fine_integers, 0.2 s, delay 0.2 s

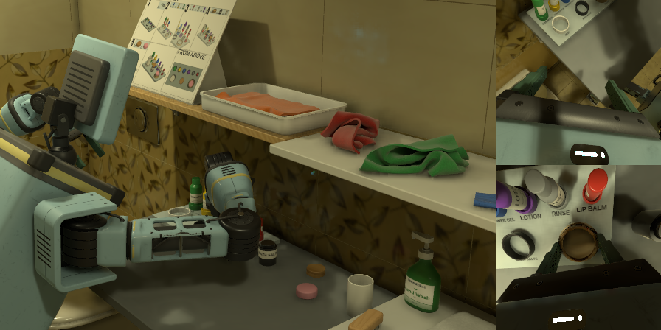R 566 -133 46, 18 3 -98, 14 -99 0, 67. L 354 257 206, 35 -51 -79, -82 -58 0, 110. Base. Camera -514 -1551 832, 60 74 -31, 78 -63 0
56596,-13337,4563,-31068,-2245,-2893,6678,35366,25660,20622,24093,-12450,8317,11000,0,0,0

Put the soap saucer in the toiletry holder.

56632,-13310,4569,-31133,-2274,-2825,8178,35431,25679,20576,24095,-12449,8305,11000,-4,4,1
